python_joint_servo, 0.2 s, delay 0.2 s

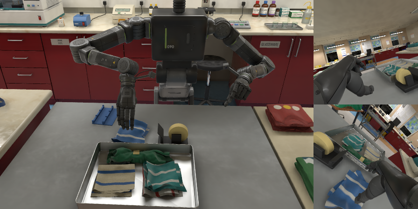R joints 78 52 -82 110 47 -70 63, 520 -210 896, 0 0 -100, 100 1 0, 91, tips 15 -7 125, 21 100 126, 4 100 125, -13 100 122, -28 100 105. L joints 5 52 -14 127 21 -23 54, 481 194 966, 57 -53 -63, -74 0 -67, 37, tips 15 -11 124, 15 -83 125, 7 -43 74, -10 -40 66, -21 -39 59. Torso joints 275. Base. Camera 1451 -80 1520, -86 -2 -51, -2 100 0
right.servo_j([1.359, 0.914, -1.436, 1.926, 0.822, -1.220, 1.105])
right.gripper.move(0.091)
right.move_thumb(0.015, -0.007, 0.125)
right.move_index(0.021, 0.100, 0.126)
right.move_middle(0.004, 0.100, 0.125)
right.move_ring(-0.013, 0.100, 0.122)
right.move_little(-0.028, 0.100, 0.105)
left.servo_j([0.095, 0.906, -0.243, 2.214, 0.361, -0.410, 0.949])
left.gripper.move(0.037)
left.move_thumb(0.015, -0.011, 0.124)
left.move_index(0.015, -0.083, 0.125)
left.move_middle(0.007, -0.043, 0.074)
left.move_ring(-0.010, -0.040, 0.066)
left.move_little(-0.021, -0.039, 0.059)
torso.move(0.275)
base.move(0.000, 0.000, 0.000)

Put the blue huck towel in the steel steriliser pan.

right.gripper.move(0.070)
right.move_thumb(0.015, -0.012, 0.123)
right.move_index(0.016, 0.105, 0.124)
right.move_middle(0.006, 0.044, 0.081)
right.move_ring(-0.011, 0.042, 0.083)
right.move_little(-0.021, 0.043, 0.088)
left.move_ring(-0.010, -0.039, 0.065)
left.move_little(-0.021, -0.039, 0.060)
